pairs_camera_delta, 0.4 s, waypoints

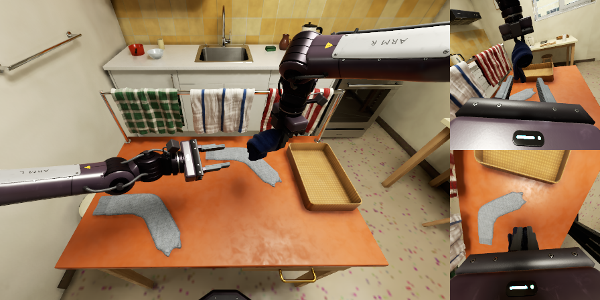R 182 -23 574, 1 70 72, 31 68 -66, 8. L -6 18 532, 94 -12 31, 24 89 -39, 50. Base. Head 0 46. Camera 1505, 0 -69 -72

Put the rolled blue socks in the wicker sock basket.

R: position x=-1 y=+0 z=+0 rotation rx=-0.1 ry=-0.1 rz=+0.0 grip=-1 | L: position x=+0 y=+0 z=+0 rotation rx=-0.1 ry=-0.1 rz=+0.1 | base forward=+12 left=-15 turn_left=+0.0
